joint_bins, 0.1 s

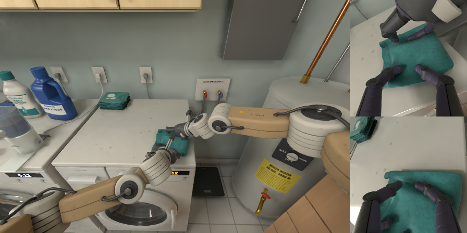R joints 90 11 -107 71 -28 -15 -119, 611 -19 33, 60 44 -67, 8 -87 -49, 25, tips 0 -21 146, 0 20 146. L joints 49 6 -75 94 16 -78 125, 525 4 26, 80 -13 -58, -34 -91 -26, 24, tips 0 21 146, 0 -20 147. Torso joints 457. Base. Head -3 36. Camera 113 -5 492, 81 -4 -58, -5 -100 0

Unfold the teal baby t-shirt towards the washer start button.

128 128 128 128 128 128 128 58 128 128 128 128 128 128 128 128 128 128 128 128 128 53 128 128 128 128 128 128 128 128 127 128 128 128
